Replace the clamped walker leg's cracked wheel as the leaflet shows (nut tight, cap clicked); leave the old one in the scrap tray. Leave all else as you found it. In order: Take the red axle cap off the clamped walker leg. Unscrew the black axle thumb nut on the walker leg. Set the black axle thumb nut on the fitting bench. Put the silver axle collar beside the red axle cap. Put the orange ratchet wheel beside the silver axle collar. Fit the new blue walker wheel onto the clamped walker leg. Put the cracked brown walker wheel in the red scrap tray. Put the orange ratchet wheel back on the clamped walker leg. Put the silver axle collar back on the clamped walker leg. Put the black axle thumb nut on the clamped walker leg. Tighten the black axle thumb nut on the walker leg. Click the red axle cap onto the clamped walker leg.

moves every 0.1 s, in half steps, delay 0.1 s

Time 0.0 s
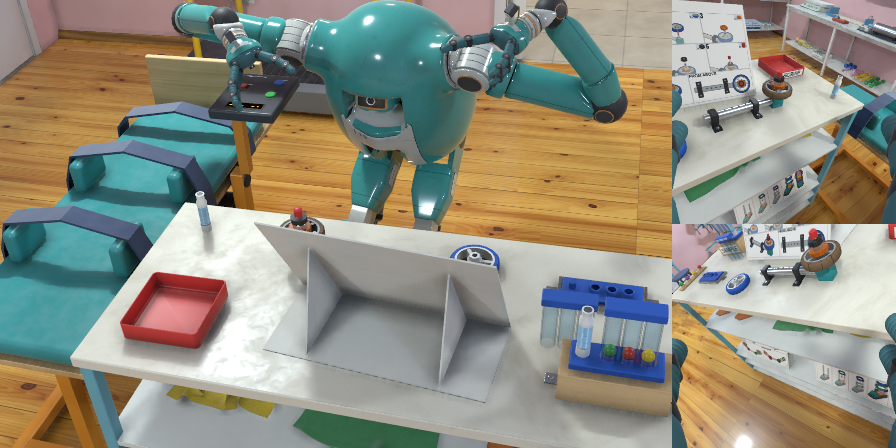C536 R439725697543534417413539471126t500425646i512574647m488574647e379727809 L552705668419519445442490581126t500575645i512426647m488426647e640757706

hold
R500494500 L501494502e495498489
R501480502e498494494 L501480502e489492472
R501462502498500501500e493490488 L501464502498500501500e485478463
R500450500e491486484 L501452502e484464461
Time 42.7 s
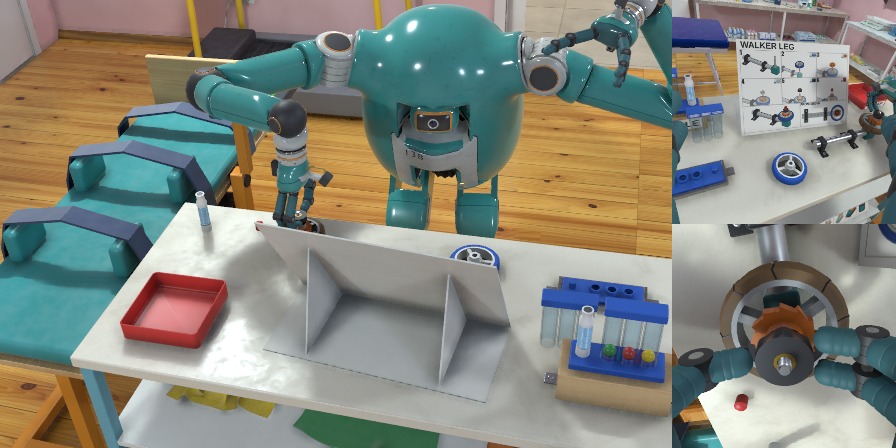C536 R460753604500600500451500413036t500473629i512525631m488526631e414706661 L600687623433519428426490566126t500575645i512426647m488426647e672742664

R502500500500614500500
R500500500498614500500
R500500500498614500500e500490502
R500500500500614500500
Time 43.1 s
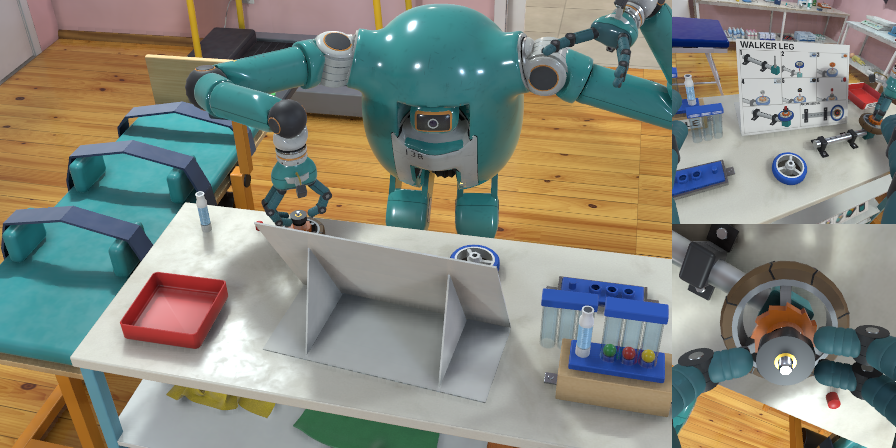C536 R460753603500600500402500481036t500473629i512525631m488526631e414706661 L600687623433519428426490566126t500575645i512426647m488426647e672742664

R500500500500612500500
R500500500500612502500
R500500500500614502500e500488502
R500500500498614500500
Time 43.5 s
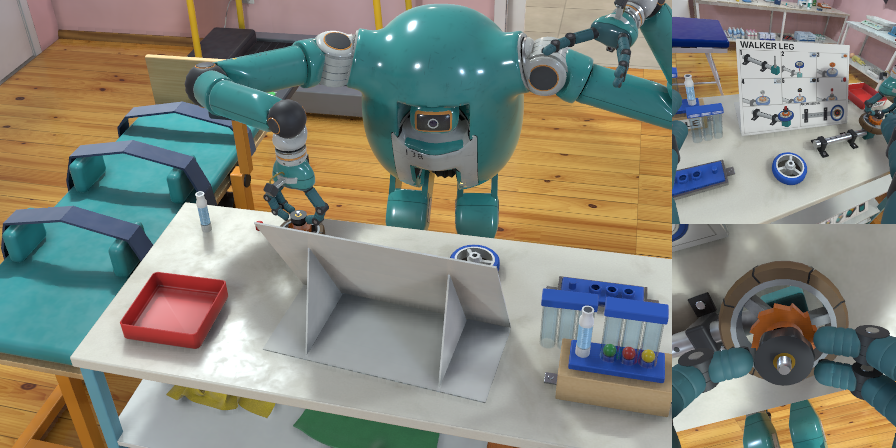C536 R460753603500600500422500562036t500473629i512525631m488526631e414704661 L600687623433519428426490566126t500575645i512426647m488426647e672742664

R500500498498612500500
R500500500500612500500
R500500500500614500500
R498500500500614502500
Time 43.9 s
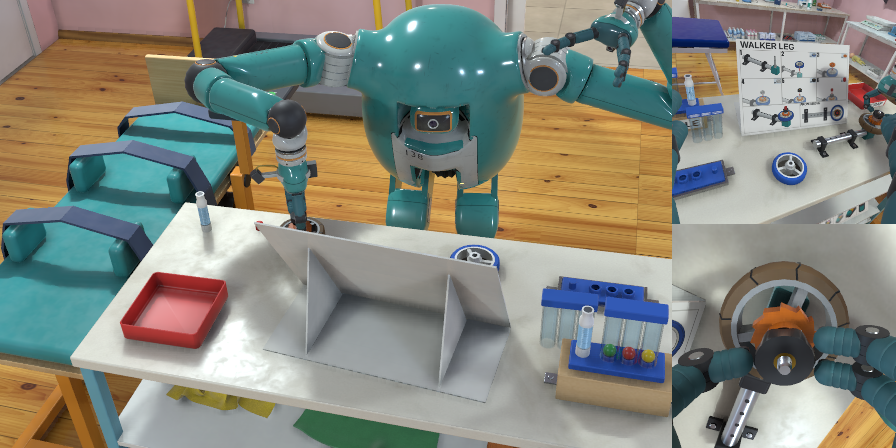C536 R460754603500600500496500600036t500473629i512525631m488526631e414703661 L600687623433519428426490566126t500575645i512426647m488426647e672742664

R498500500500614502500e500490502
R500500500498614500500
R500498500498612500500t500506500i500495500m500495500
R500500502500612500500t500507500m500489500
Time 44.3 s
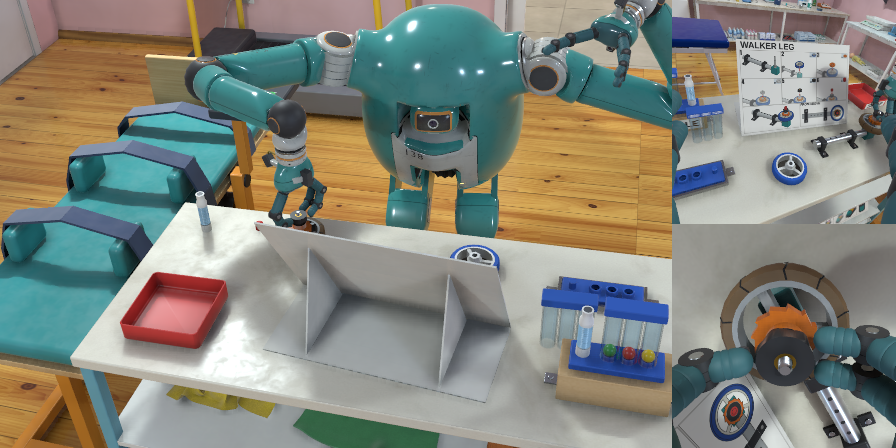C536 R460753603500600500574500567036t500473629i512525631m488526631e414701662 L600687623433519428426490566126t500575645i512426647m488426647e672742664

R500500500500598500500i500495500m500495500
R500500500500518500500t500499500i500495500e498492502
R500500500500432500500t500506496i500494497m500494496
R500500500500394500500t500513492i500488493m500488493
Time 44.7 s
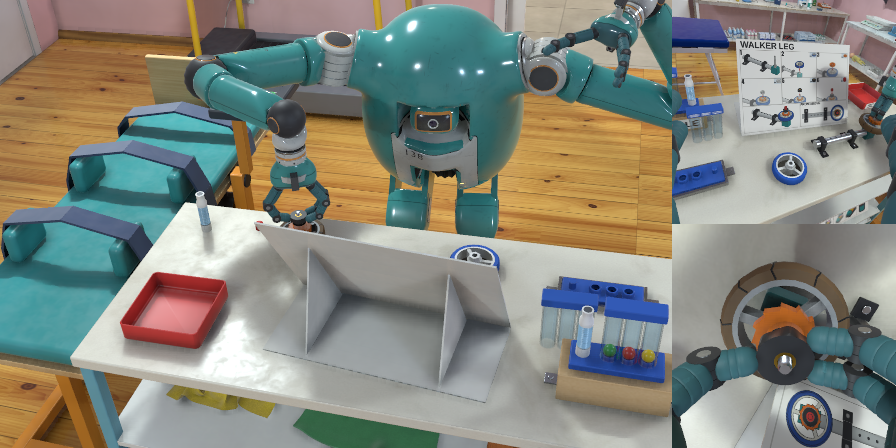C536 R460753603500600500598500519028t500476630i512521631m488521632e414700662 L600687623433519428426490566126t500575645i512426647m488426647e672742664

R500500500502386500500t500520488i500484491m500483491
R500498500502386500500t500518490i500485492m500484492
R500498500500386500500t500519490i500484492m500483492
R502498500500386498500e500500500
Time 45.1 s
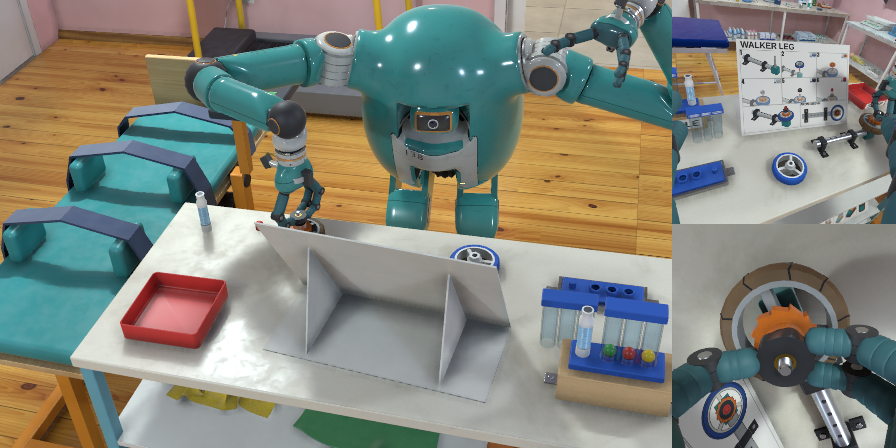C536 R460754603500600501552500585025t500478628i512520630m488520630e414702661 L600687623433519428426490566126t500575645i512426647m488426647e672742664

R502498502502386498500
R500498502502386500500
R500498502500388500500
R500498502500388500500
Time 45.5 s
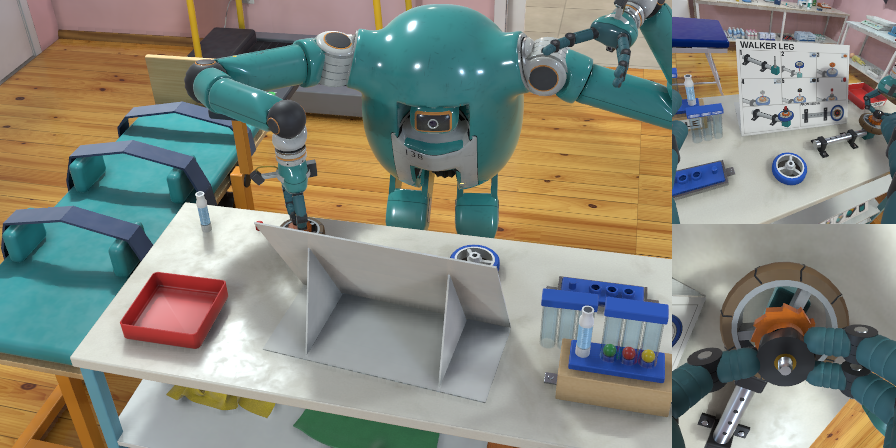C536 R460753603500600500469500595025t500478629i512520631m488520631e414703661 L600687623433519428426490566126t500575645i512426647m488426647e672742664

R500498502502386500500
R500498502502386500500e502500498
R500498502502386500500
R500498502500386500500
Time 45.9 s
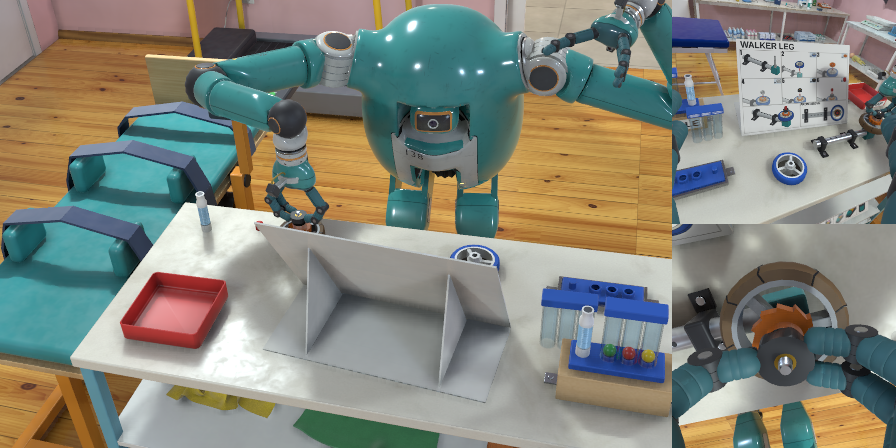C536 R460753603500600500408500538025t500478629i512520631m488520631e414704661 L600687623433519428426490566126t500575645i512426647m488426647e672742664

R500498502500386500500
R500498502502386500500
R500498502502388500500e502500498
R500498500500388500500
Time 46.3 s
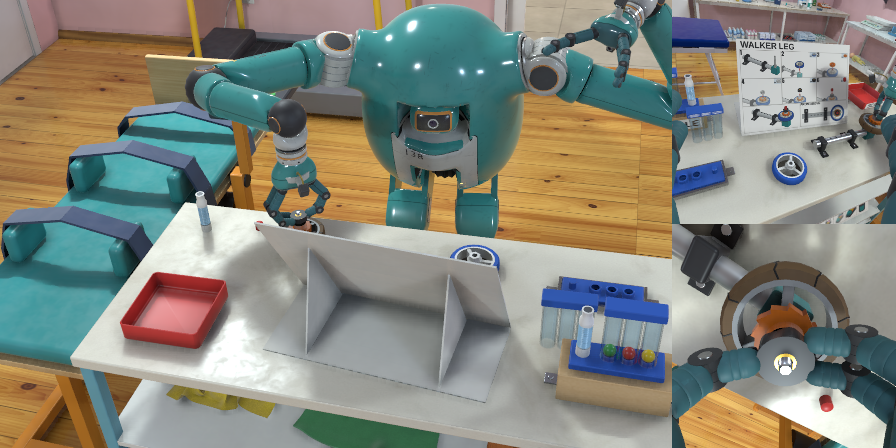C536 R460753603500600500411500454025t500478629i512520631m488520631e414706661 L600687623433519428426490566126t500575645i512426647m488426647e672742664

R498498500500386500500
R498498500500386500500
R500496500500388500500
R500494500500386500500
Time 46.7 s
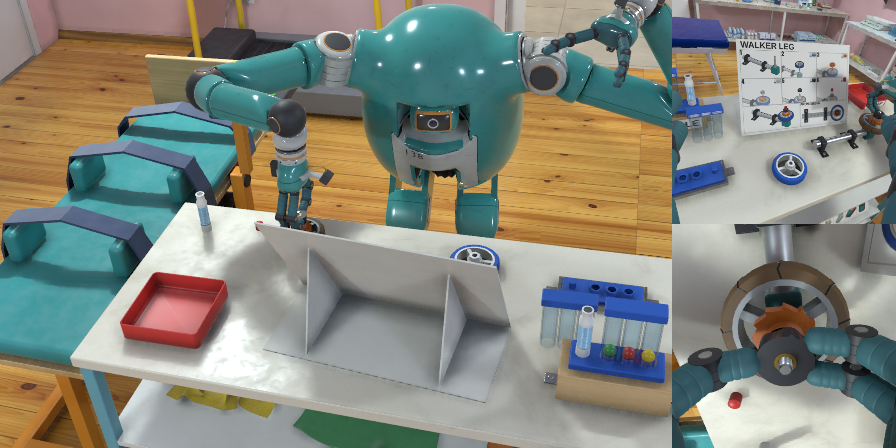C536 R460753604500600500476500403025t500478629i512520631m488520631e414707661 L600687623433519428426490566126t500575645i512426647m488426647e672742664

R500494500502394500500e500498500
R500498500502434500500
R500498500500478500500
hold
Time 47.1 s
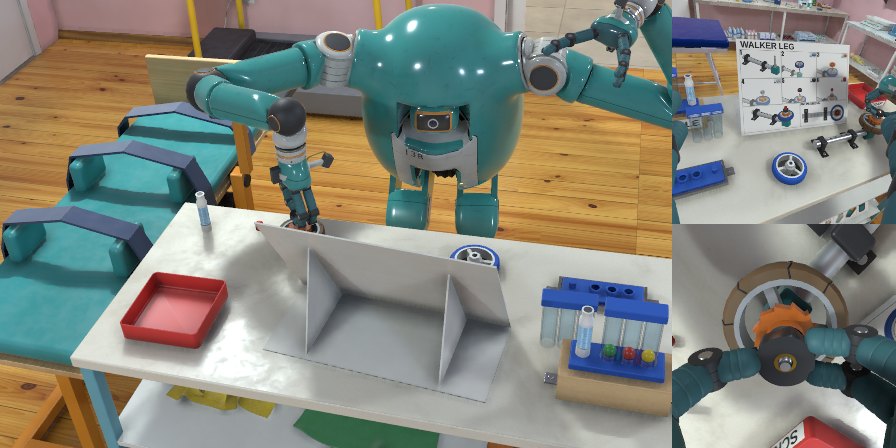C536 R460752604500600500546500411025t500478629i512520631m488520631e414707661 L600687623433519428426490566126t500575645i512426647m488426647e672742664

hold
R500484500500524500500i500483491m500483491
R500466500500548500500
R500458500500560500500
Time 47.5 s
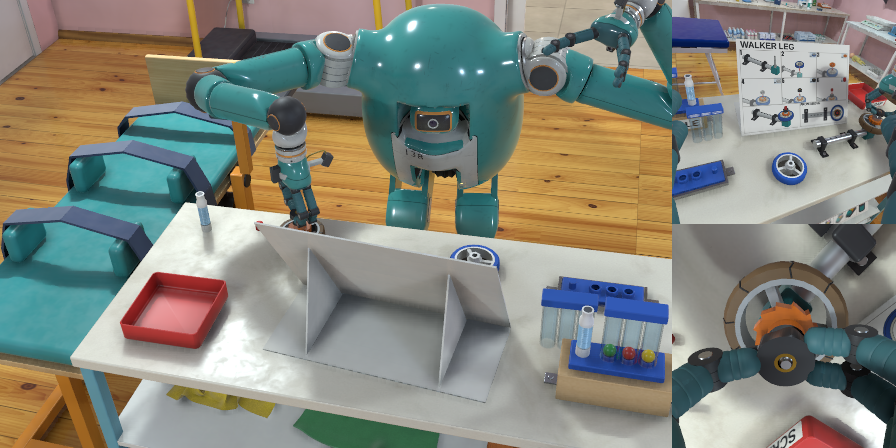C536 R460751604500600500540500409025t500478629i512520631m488520631e414707661 L600687623433519428426490566126t500575645i512426647m488426647e672742664

R498458498500564500500
R485466494500570502500
R470478491500576502500
R447492487498590502500e492484515
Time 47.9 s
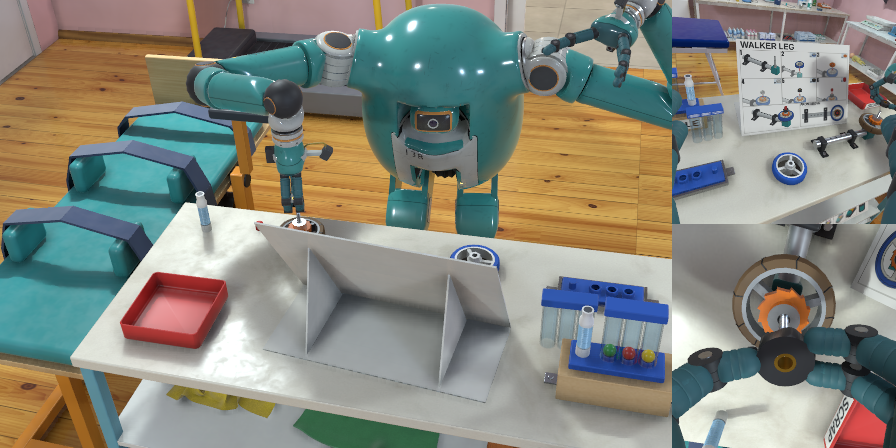C536 R459742603500600500492500400025t500478629i512520631m488520631e415703660 L600687623433519428426490566126t500575645i512426647m488426647e672742664

R428504480498606502500
R421510477498612502500
R419512477499612504500
R419516477497612505500
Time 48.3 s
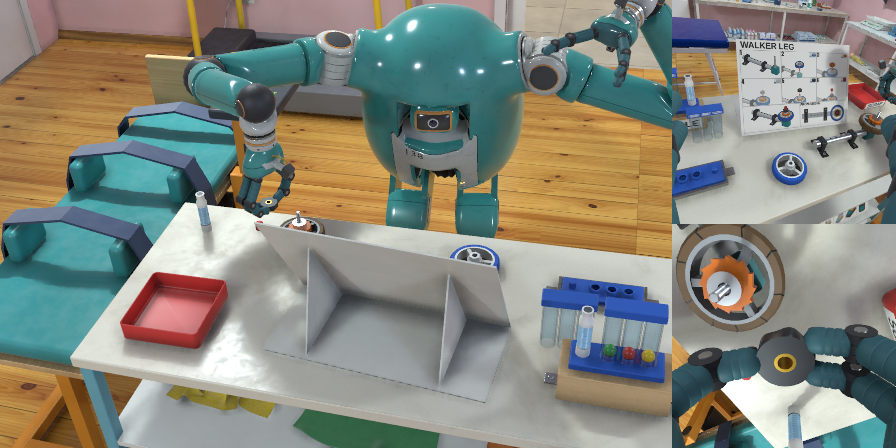C536 R445742599499600501425500434025t500478629i512520631m488520631e413701664 L600687623433519428426490566126t500575645i512426647m488426647e672742664

R421526479497610505500
R432554481496594503500
R447582485498572502500
R470600491498542502500
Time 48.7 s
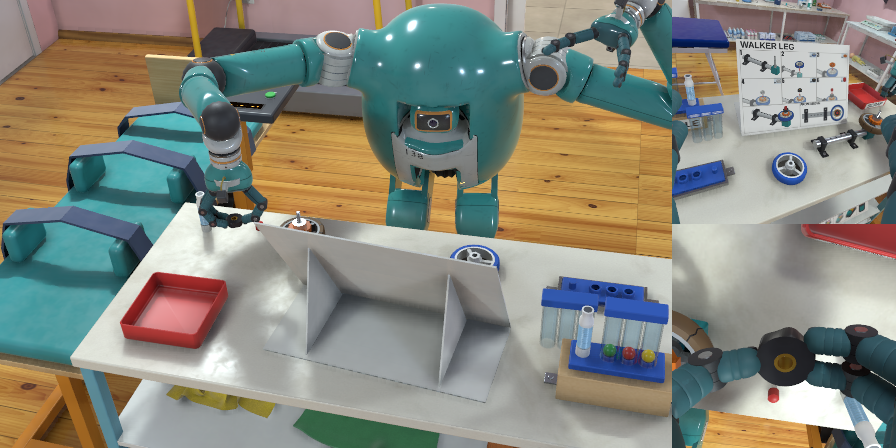C536 R428749594498600501400498508025t500478629i512519631m488520631e411704665 L600687623433519428426490566126t500575645i512426647m488426647e672742664

R489604498498516502500e494534501
R500594500e496526503
R502576502
R502552500t500517492i500485492m500484492
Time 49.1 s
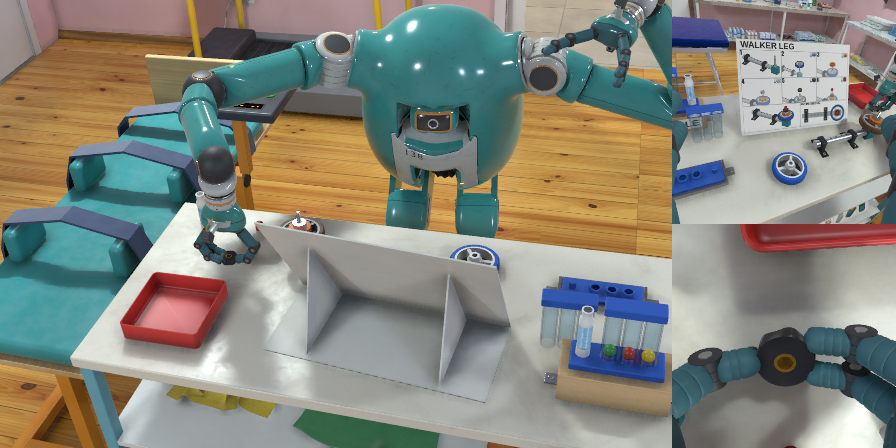C536 R424771593497600501404497527025t500478629i512519631m488520631e410711665 L600687623433519428426490566126t500575645i512426647m488426647e672742664

R500532500500500500500t500514494i500488494m500487494
R500512500t500505498i500495498m500495498
Rt500499500i500501500m500501500
Rt500498500i500502500m500502500
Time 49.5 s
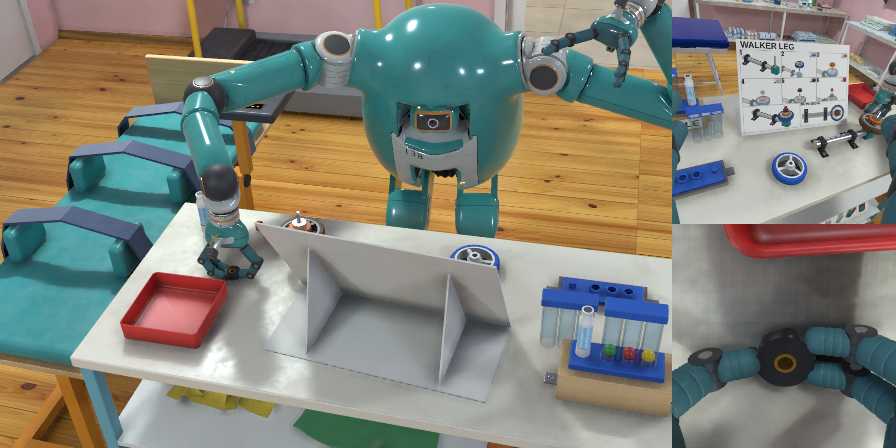C536 R424779593497600501404497527025t500478629i512520631m488520631e410714665 L600687623433519428426490566126t500575645i512426647m488426647e672742664

Rt500497500i500503500m500503500
Rt500496500i500504500m500504500
Rt500495501i500505500m500505500
Rt500498501
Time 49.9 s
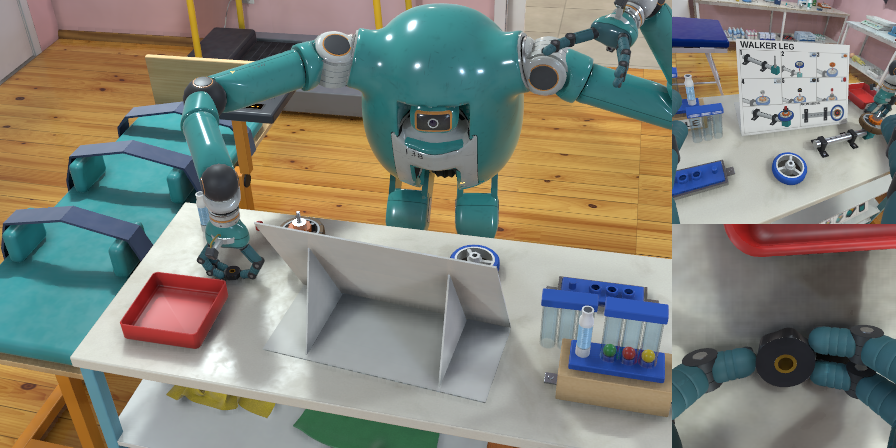C536 R424779593497600501404497527032t500474629i512523631m488523631e410714665 L600687623433519428426490566126t500575645i512426647m488426647e672742664

Rm500502499
Ri500500499
hold
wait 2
R498474500t500502499m500499500
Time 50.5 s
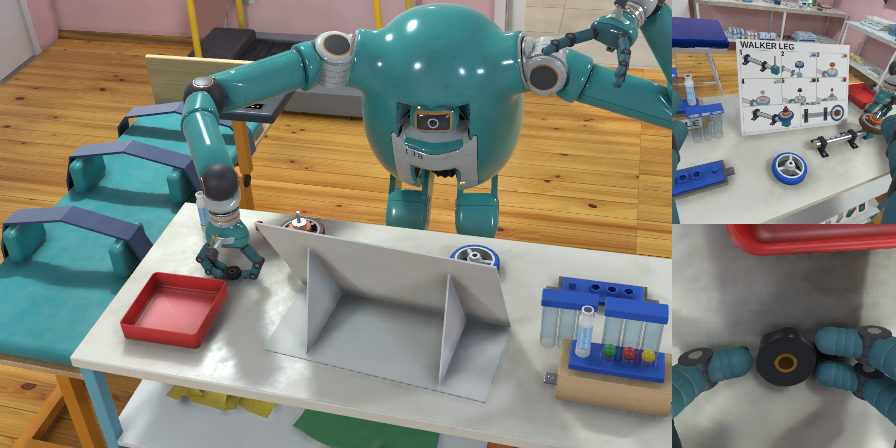C536 R424779593497600501404497527037t500472630i512526630m488526630e410714665 L600687623433519428426490566126t500575645i512426647m488426647e672742664

R498446500t500505498i500497499m500497499
R502420498t500508497i500495498m500494498
R504408499t500501501i500499501m500498501
R511400502t500501500i500499500m500499500
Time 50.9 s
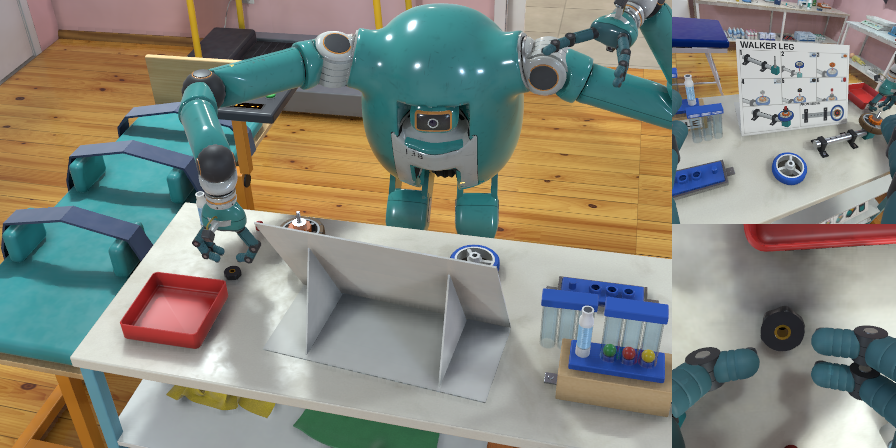C536 R424766593497600501404497527028t500478628i512523629m488523629e410710665 L600687623433519428426490566126t500575645i512426647m488426647e672742664

R524404508t500497501i500501501m500501501
R549420514t500498501
R570438519t500498501i500501501
R585460522
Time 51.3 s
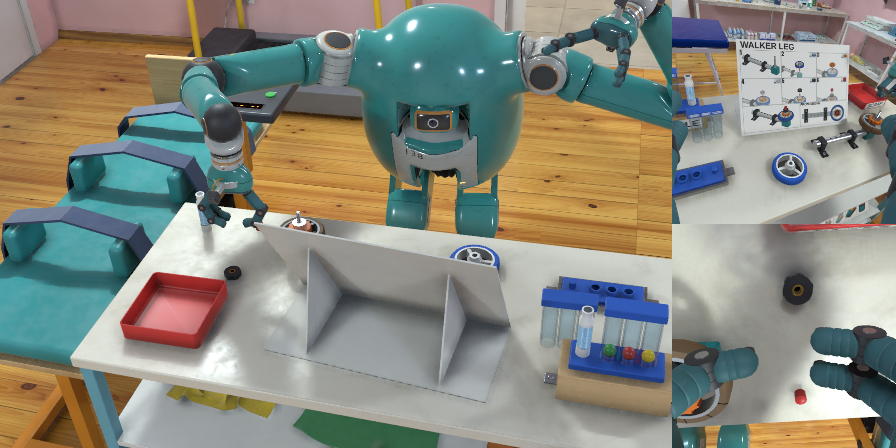C536 R432746595497600501404497527031t500476629i512523630m488523630e412703665 L600687623433519428426490566126t500575645i512426647m488426647e672742664

R593478525
R598488526e513488482
R594496527500500502500
R568520519
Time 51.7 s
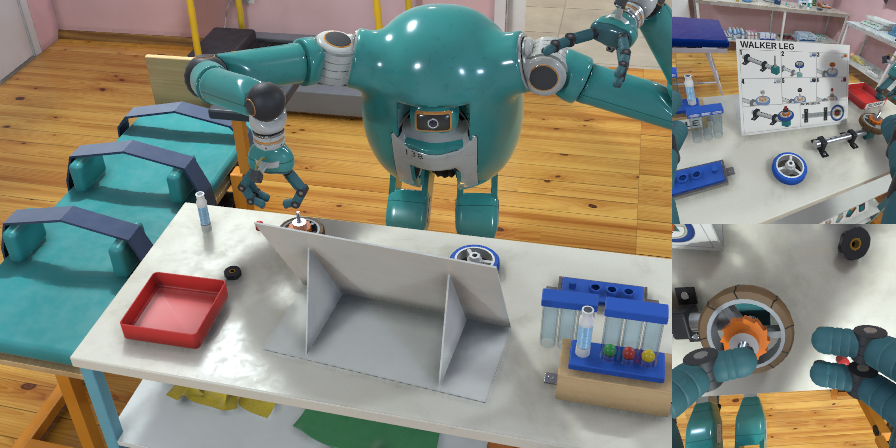C536 R452742601496600501404496527032t500475630i512524631m488523630e414700662 L600687623433519428426490566126t500575645i512426647m488426647e672742664

R540544511
R517560505
R504562501
R500548500
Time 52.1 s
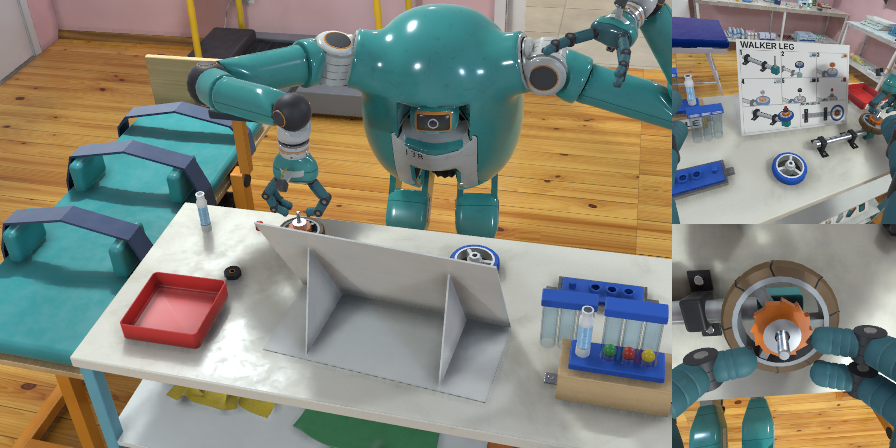C536 R460752604495600501404495527032t500475630i512524631m488523630e415703659 L600687623433519428426490566126t500575645i512426647m488426647e672742664

R500530500
R500514500
hold
hold
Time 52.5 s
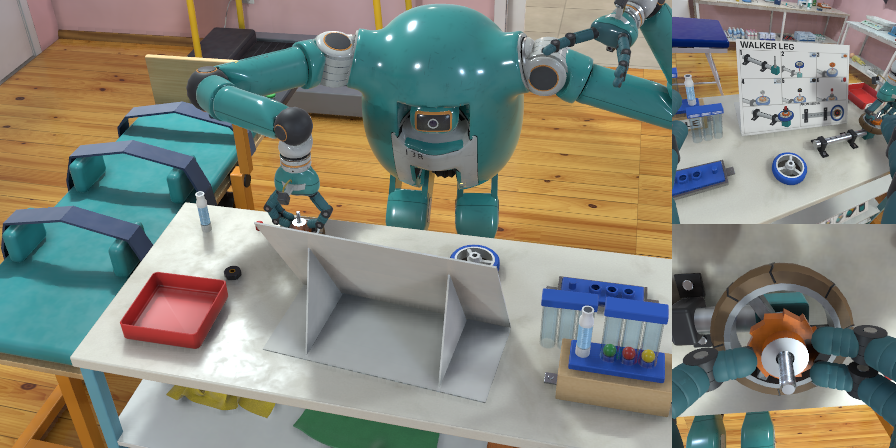C536 R460757603496600501404496527032t500475630i512524631m488523630e415706660 L600687623433519428426490566126t500575645i512426647m488426647e672742664

Rt500505500i500496500m500496501
Rt500506500i500495500
Ri500495500m500495500
Rt500503500i500495500m500495500
Rt500497500i500495500m500495500
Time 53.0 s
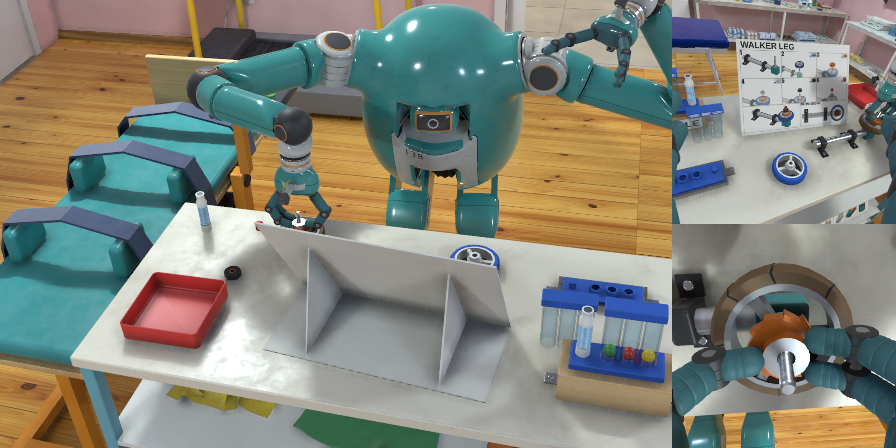C536 R460757603496600501404496527023t500480630i512520631m488519631e414706660 L600687623433519428426490566126t500575645i512426647m488426647e672742664

Rt500498499i500500499m500499499
Rt500503497i500498498m500498498
Rt500508496i500497498m500496497
Rt500509496i500494498m500494498
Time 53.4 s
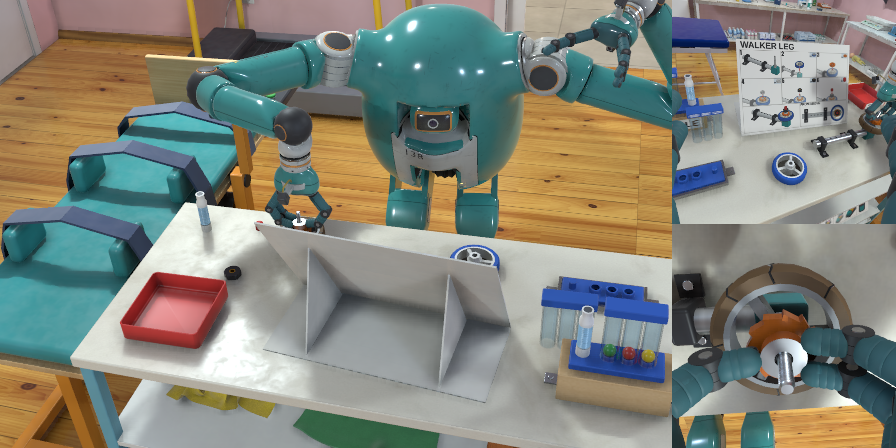C536 R460757603496600501404496527022t500479629i512518630m488517630e414706660 L600687623433519428426490566126t500575645i512426647m488426647e672742664

Rm500494498
Rt500508497i500493497m500493497
Ri500492497m500492497
hold
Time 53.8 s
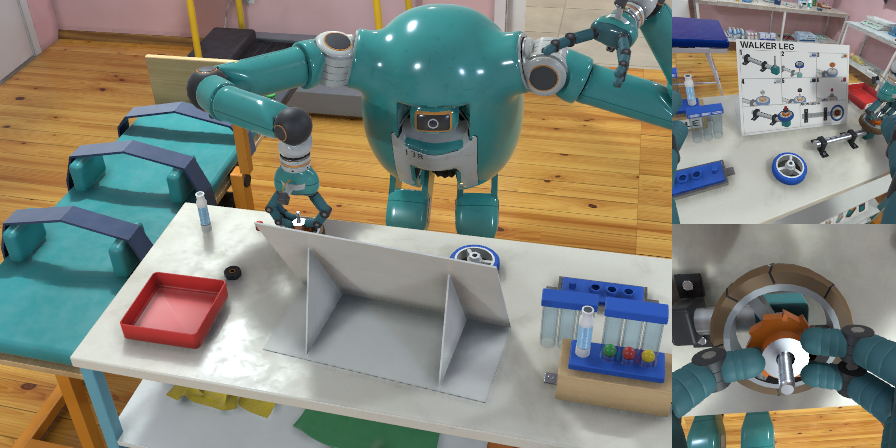C536 R460757603496600501404496527020t500480629i512518630m488517631e414706660 L600687623433519428426490566126t500575645i512426647m488426647e672742664

R500496500
R500478500
R500458500
R500444500
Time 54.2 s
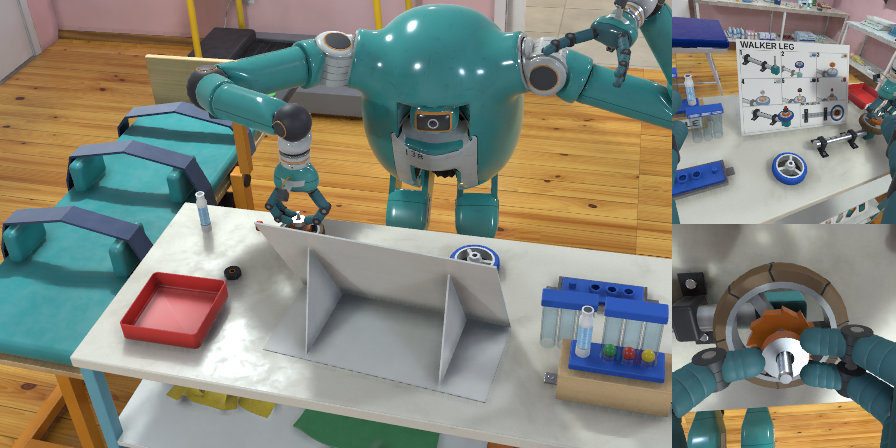C536 R460754603496600501404496527020t500480629i512517631m488517631e415705660 L600687623433519428426490566126t500575645i512426647m488426647e672742664

R496442503
R482452511
R459468523
R435488537e468486560
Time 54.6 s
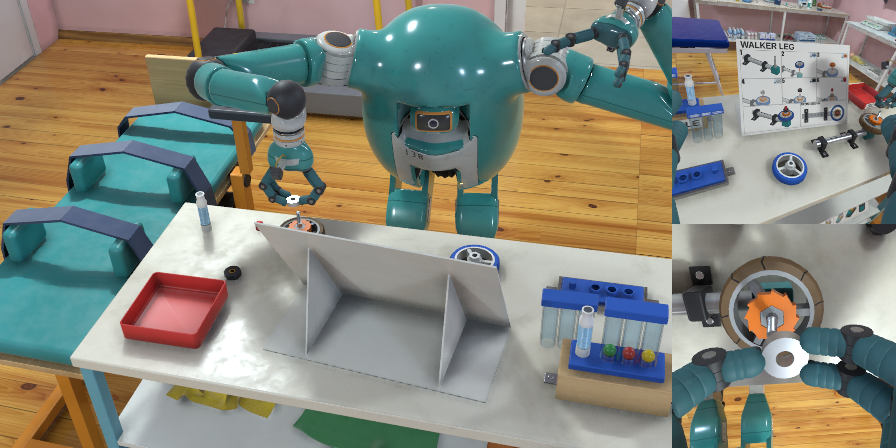C536 R457743605496600501404496527020t500480629i512517631m488517631e415701661 L600687623433519428426490566126t500575645i512426647m488426647e672742664

R419508546e460490578
R413524549
R419540548502500500500
R436564539
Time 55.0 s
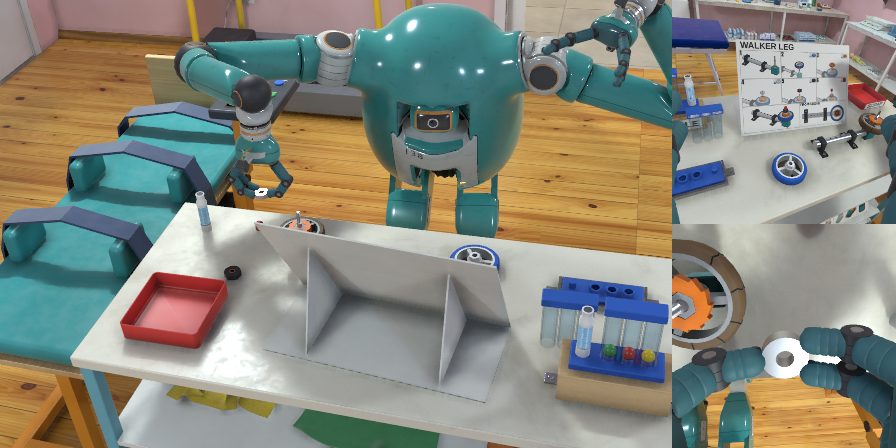C536 R439746615496600501404496527020t500480629i512517631m488517631e407699676 L600687623433519428426490566126t500575645i512426647m488426647e672742664

R454582526
R476596514
R493600505
R500586500
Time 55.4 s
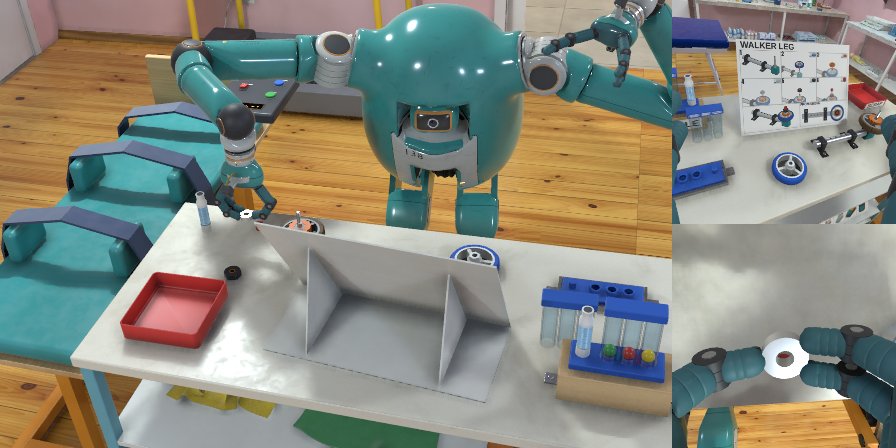C536 R431765620496600502404496527020t500480629i512517631m488517631e402702687 L600687623433519428426490566126t500575645i512426647m488426647e672742664

R500568500
R500546500
R500528500t500506498i500494497m500494497e498504498
R500514500t500502499i500498499m500498499e498498500
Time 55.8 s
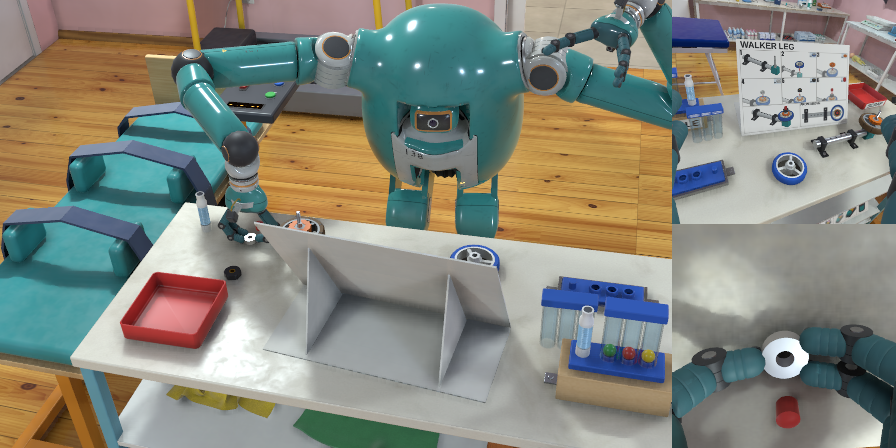C536 R431778620496600502404496527020t500480629i512517631m488517631e402707686 L600687623433519428426490566126t500575645i512426647m488426647e672742664

Rt500499500i500501500m500501500e498498502
Rt500498500i500502500m500502500
Rt500497500i500504500m500504500
Rt500496500i500505500m500505500
